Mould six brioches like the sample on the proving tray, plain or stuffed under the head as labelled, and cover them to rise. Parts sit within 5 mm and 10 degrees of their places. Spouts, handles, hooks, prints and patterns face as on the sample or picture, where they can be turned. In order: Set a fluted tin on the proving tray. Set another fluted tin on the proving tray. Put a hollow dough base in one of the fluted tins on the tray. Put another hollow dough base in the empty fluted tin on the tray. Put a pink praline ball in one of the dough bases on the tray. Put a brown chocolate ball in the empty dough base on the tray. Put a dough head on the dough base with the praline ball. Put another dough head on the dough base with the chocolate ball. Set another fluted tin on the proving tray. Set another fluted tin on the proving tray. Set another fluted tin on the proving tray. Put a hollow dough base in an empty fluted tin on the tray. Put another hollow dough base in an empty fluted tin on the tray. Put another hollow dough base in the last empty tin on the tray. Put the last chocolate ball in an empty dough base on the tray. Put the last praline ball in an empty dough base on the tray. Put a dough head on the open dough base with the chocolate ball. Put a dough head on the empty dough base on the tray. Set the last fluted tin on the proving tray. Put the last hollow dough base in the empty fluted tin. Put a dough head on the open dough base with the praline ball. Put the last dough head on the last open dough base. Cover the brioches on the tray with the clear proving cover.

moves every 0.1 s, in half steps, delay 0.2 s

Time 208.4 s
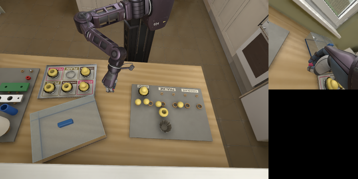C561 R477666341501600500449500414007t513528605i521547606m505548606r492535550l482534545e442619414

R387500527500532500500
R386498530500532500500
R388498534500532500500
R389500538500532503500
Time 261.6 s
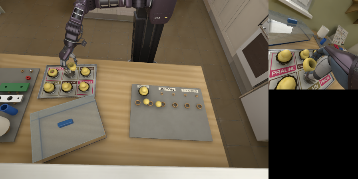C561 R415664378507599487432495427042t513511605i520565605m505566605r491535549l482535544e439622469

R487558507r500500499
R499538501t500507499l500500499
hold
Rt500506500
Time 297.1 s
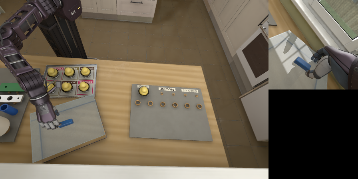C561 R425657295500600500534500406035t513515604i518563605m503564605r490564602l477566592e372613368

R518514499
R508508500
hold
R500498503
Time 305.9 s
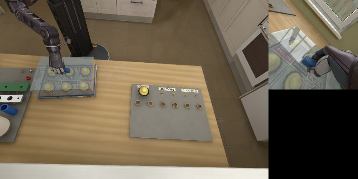C561 R410668370500600501513501401015t512525604i518553605m503553605r490552602l477551591e354614436

hold
R500496506t499518494i499491497m500496498l501498499
Rt500506498i500497499m500499499r500499500l500499500
Rt500499500i500501500m500501500r500501500l500501500
R499494504t500497500i500503500m500503500r500503500l500503500
R499476504t499495500i500505500m500505500r500505500l500505500
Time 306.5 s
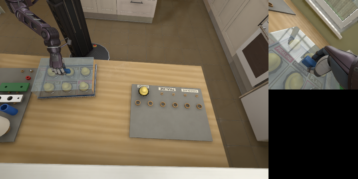C561 R410668370500600500513500401017t513524604i518554605m503554605r490553602l478552592e355614436

R499454504t500484500i500517500m500514500r500516500l500516500
R500432503t500482500i500517500m500514500l499519500
R499418501t500487500m500513500r500511500l500515500
R500416503r500507500
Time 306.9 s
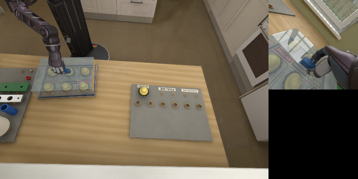C561 R410662370500600500513500401037t512514605i518565606m503563606r490563602l477563592e354612437

R500424503t500499500l500502500
R501440501l500502500
R501458501
R500476503
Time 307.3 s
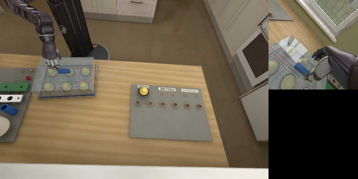C561 R410647370500600500513500401055t512505605i518573605m503572606r490573602l477574592e354608437

hold
R500496503
Re503490500
hold
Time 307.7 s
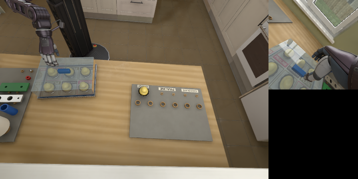C561 R410643370500600501513500401055t512506605i518573605m503573606r490573602l477574592e355607437

hold
hold
hold
hold
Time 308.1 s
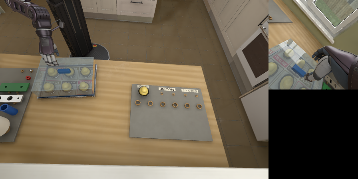C561 R410643370500600500513500401055t512506605i518573605m503573606r490573602l477574592e355606437

hold
R501502501
hold
hold
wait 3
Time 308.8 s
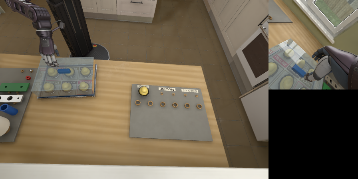C561 R410644370500600500513500401055t512506605i518573605m503573606r490573602l477574592e355606437

hold
hold
hold
hold
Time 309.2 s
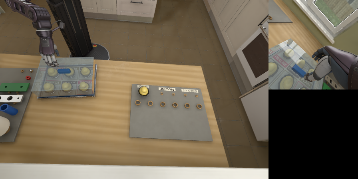C561 R410644370500600500513500401055t512506605i518573605m503573606r490573602l477574592e355606437

hold
hold
hold
hold
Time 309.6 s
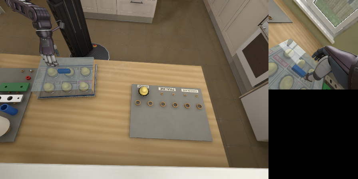C561 R410644370500600500513500401055t512506605i518573605m503573606r490573602l477574592e355606437

done
